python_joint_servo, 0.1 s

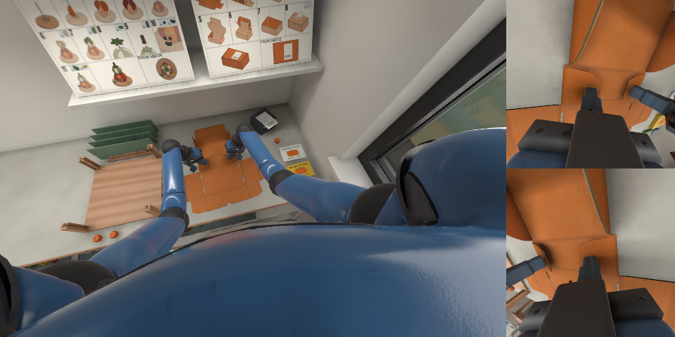R joints -14 28 58 24 -79 7, 588 -1 23, 3 42 -91, 7 -91 -42, 0. L joints 1 20 72 24 -86 4, 579 135 32, 10 -41 -91, 7 -91 42, 0. Torso joints 724. Base. Camera 89 -16 830, 44 -10 -89, -23 -97 0
right.servo_j([-0.238, 0.487, 1.011, 0.423, -1.374, 0.121])
right.gripper.move(0.000)
left.servo_j([0.024, 0.347, 1.257, 0.425, -1.508, 0.064])
left.gripper.move(0.000)
torso.move(0.724)
base.move(0.000, 0.000, 0.000)

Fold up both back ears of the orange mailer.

right.servo_j([-0.238, 0.462, 1.131, 0.420, -1.457, 0.161])
right.gripper.move(0.005)
left.servo_j([0.012, 0.351, 1.211, 0.426, -1.462, 0.057])
base.move(0.000, 0.000, 0.001)
